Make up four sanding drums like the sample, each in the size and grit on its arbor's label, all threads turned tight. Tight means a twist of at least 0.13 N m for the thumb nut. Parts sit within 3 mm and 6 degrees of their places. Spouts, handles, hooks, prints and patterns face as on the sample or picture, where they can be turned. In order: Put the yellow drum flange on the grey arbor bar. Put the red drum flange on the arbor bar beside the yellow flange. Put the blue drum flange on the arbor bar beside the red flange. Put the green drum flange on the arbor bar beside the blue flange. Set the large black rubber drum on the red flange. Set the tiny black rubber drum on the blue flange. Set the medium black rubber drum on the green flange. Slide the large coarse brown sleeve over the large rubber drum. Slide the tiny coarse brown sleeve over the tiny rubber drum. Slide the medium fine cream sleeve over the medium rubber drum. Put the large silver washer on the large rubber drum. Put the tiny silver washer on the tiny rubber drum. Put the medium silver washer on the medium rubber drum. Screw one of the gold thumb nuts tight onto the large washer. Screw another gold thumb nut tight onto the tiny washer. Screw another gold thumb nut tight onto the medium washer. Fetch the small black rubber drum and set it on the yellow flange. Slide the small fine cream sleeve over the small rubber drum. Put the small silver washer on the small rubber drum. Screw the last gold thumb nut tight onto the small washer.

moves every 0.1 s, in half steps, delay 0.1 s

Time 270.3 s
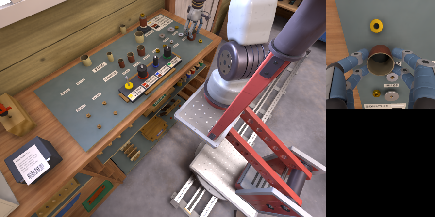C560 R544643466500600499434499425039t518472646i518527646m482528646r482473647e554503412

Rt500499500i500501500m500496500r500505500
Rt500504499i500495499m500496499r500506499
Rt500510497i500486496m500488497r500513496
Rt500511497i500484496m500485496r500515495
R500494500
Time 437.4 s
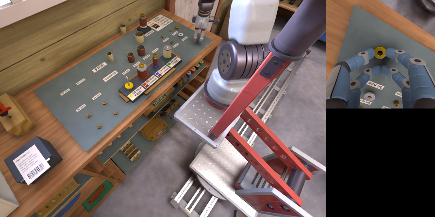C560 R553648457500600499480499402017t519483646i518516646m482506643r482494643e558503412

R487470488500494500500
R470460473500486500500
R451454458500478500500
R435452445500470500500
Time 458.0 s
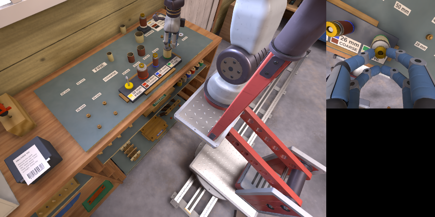C560 R511626415500600499533501594017t518484646i518517647m482506643r482493643e546487373

R488500486500614500500i500488496
R485500489500614500500
R484500493500616500500
R482500497500616500500
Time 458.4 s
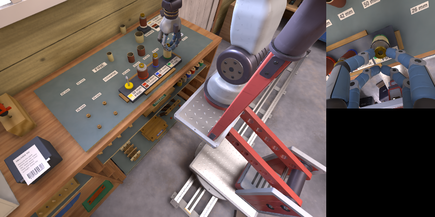C560 R509626413500600499593500538018t518483646i518517647m482507643r482492644e545487372

R482500500500614500500i500489496m500500499r500500499
R483500504500614500500t500507498m500501500
R484500506500608500500r500499500
R491500505500568500500t500508497i500488496m500499500r500501500
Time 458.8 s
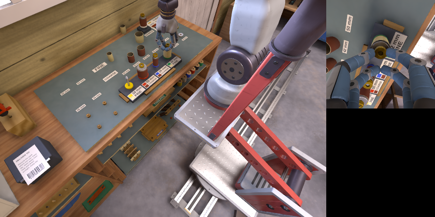C560 R505626413500600499590499457018t518483647i518517647m482507643r482492643e543487373

R497500503500526500500m500498500
hold
Rm500499500
Rt500506498i500491497r500501500
R500500500500498500500t500502499i500497499r500501500
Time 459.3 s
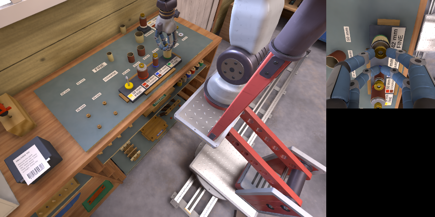C560 R504626413500600499580499439018t518484647i518517647m482507643r482492643e543487373

R500500500500496500500t500499500i500501500m500501500r500499500
R500500500500494500500
R502500499500490500500t500499500i500501500m500502500r500498500
R503500497500482500500t500499500m500502500
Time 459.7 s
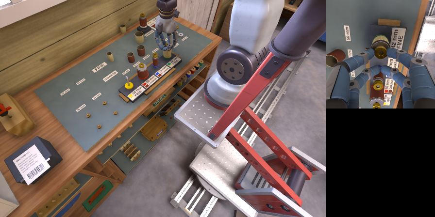C560 R504626413500600499582499442021t518482647i518519647m482507643r482491644e543487373

R503500497500470500500t500497500i500503500m500504500r500497500
R509500495500438500500t500495500i500504500m500509501r500492501
R515500495500406500500t500496500m500510502r500490502
R519500497500390500500t500499500m500509503r500491503
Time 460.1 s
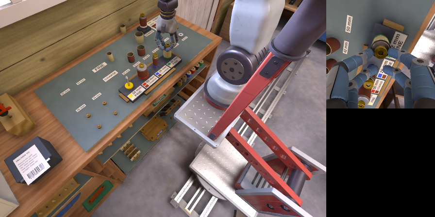C560 R506626412501600499596499473028t518478647i518522647m482513644r482486644e543487373

R517500501500386500500i500500499m500506502r500494502
R517500504500386500500m500504501
R515500508500388500500
R515500511500388500500r500498500
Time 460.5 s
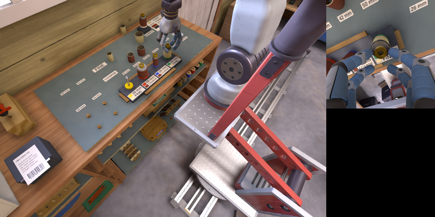C560 R509626413501600499585500553028t518478647i518522646m482521646r482479646e545487372

R512500514500386500500
R509500516500386500500r500499500
R504500517500386500500
R501500517500386500500
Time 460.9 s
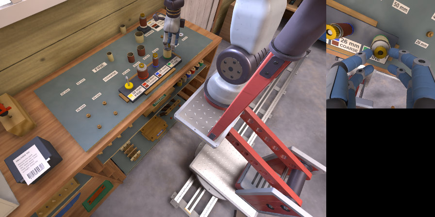C560 R511626416501600499519500598028t518478647i518522646m482522646r482478646e546487373

R497500518500386500500
R493500516500386500500
R490500513500386500500
R489500512500388500500
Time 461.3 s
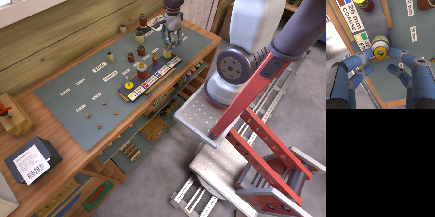C560 R511626419500600499440501580028t518478647i518522646m482522646r482478646e545487375

R485500510500388500500
R482500507500386500500
R483500504500386500500
R483500499500386500500
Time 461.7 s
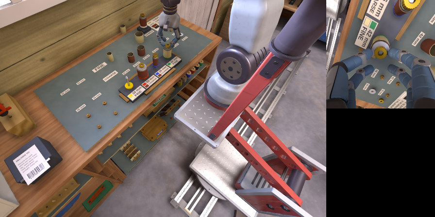C560 R507626421500600499400500509028t518478647i518522646m482522646r482478646e543488377

R483502496500386500500
R484500493500386500500
R485500489500388500500
R488500486500388500500
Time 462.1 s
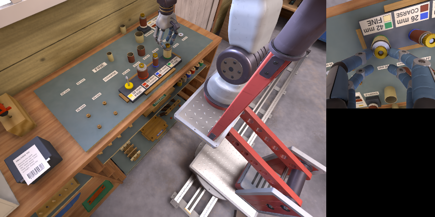C560 R504626420501600499426500433028t518478647i518522646m482522646r482478646e542489377

R491500484500386500500
R496500483498386501500
R499500483498388501500
R501500483500388500500
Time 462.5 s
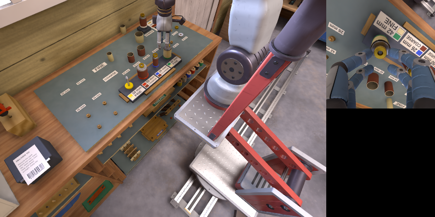C560 R502626417500600499499499400028t518478647i518522646m482522646r482478646e541488376

R504500483500394500500
R505500490500432500500
R503500497500474500500
hold
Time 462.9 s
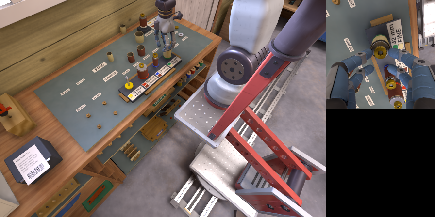C560 R503626414501600499557499418028t518478647i518522646m482522646r482478646e542488374

hold
R498500501500506500500t500502500i500499500m500499500r500501500
R498500501500512500500t500506500i500496500m500496500r500505500
R498500501500514500500
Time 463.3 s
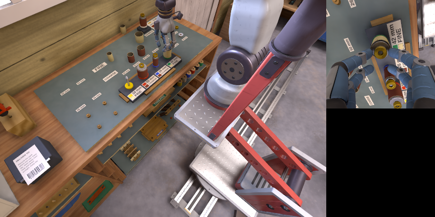C560 R503626414501600499555499416027t518479647i518522646m482521646r482478646e542488374

R498500504500522500500t500505500i500496500m500496500
R497500508500556500500t501500499i500499500m500496500r500504500
R498500513500592500500t501506498i500493498m500494498r500506498
R499500517500610500500t500511495i500486495m500488495r500513495
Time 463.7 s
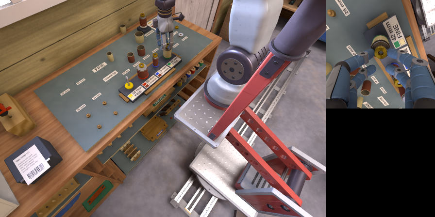C560 R503626416501600499527499404022t518482647i518519646m482517646r482483646e541488375

R503500519500614500500t500515494i500481492m500484492r500517492
R506500516500614500500m500487494r500513494
R510500515502614499500t500514495i500481493m500492497r500508497
R512500514500614497500
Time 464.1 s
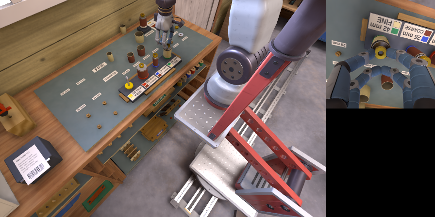C560 R503626419500600499447499415017t518484646i518517646m482506641r482494642e541489377

R513500510500614500500
R516500507500616500500i500482493m500494498r500506497
R518500503500616500500t500512495i500484494m500496498r500504498
R518500500500614500500t500510496i500486495m500497499r500503499
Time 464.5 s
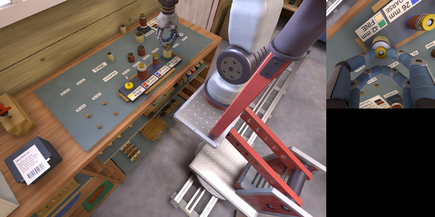C560 R506626421501600499402500483017t518485646i518517646m482506642r482494642e542489378

R517500496500614500500t500509497i500488496m500499500r500501500
R516500494500614500500r500501500
R513500491500614500500t501508497i500489496m500500501r500500499
R512500487500614500500i500490497m500501500r500499500
